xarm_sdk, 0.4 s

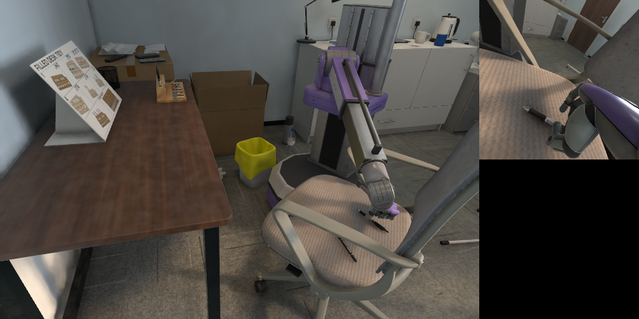R 444 469 498, -6 -20 -98, -96 29 0, 6, tips 17 30 104, 18 66 105, 6 36 87, -9 31 79, -18 32 70. Base. Camera 1380 673 1229, -61 -60 -52, -71 70 3
arm.set_servo_cartesian([444.2, 468.9, 497.7, -180.0, -12.1, -106.8])
arm.set_gripper_position(55)
arm.move_thumb(17.3, 29.7, 104.0)
arm.move_index(17.7, 65.9, 105.1)
arm.move_middle(5.9, 35.7, 86.8)
arm.move_ring(-8.7, 31.5, 78.6)
arm.move_little(-18.1, 32.3, 70.2)
base.move(0.0, 0.0, 0.0)

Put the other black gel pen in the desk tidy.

arm.set_servo_cartesian([441.9, 469.9, 469.9, -180.0, -12.2, -104.2])
arm.move_thumb(17.4, 29.7, 104.5)
arm.move_index(17.7, 65.4, 105.0)
arm.move_middle(5.8, 35.9, 87.0)
arm.move_ring(-9.0, 30.6, 77.3)
arm.move_little(-17.8, 32.3, 70.4)
